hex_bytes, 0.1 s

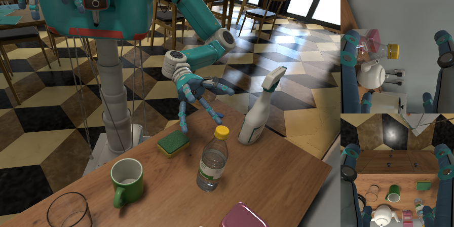R -282 145 561, 0 100 0, 100 0 -5, 126, tips 0 -73 123, 72 0 123, 0 72 123, -72 0 123. L 108 322 402, 37 10 -92, 69 -70 20, 126, tips 0 73 123, 73 0 123, 0 -73 123, -73 0 123. Camera 544, 4 64 77, 100 -6 0

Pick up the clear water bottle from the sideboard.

80080080080080492B00080082D8007DA8008008007DA8008268008008347DB8267F77F77FF000800800800800800800800800800800800800
